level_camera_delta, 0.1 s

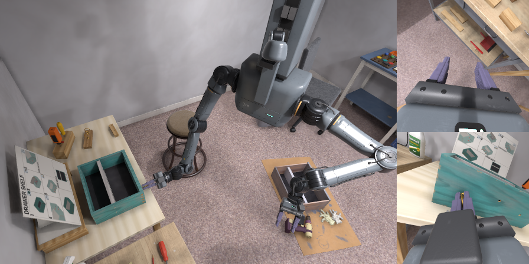R -248 1286 765, -87 0 -49, -41 -55 73, 8. L 461 1105 471, -24 77 -60, -93 0 37, 60. Base. Camera 2222, 4 72 69, 100 -5 0

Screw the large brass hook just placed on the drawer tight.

R500501500453500473499 L500500500 B500500500
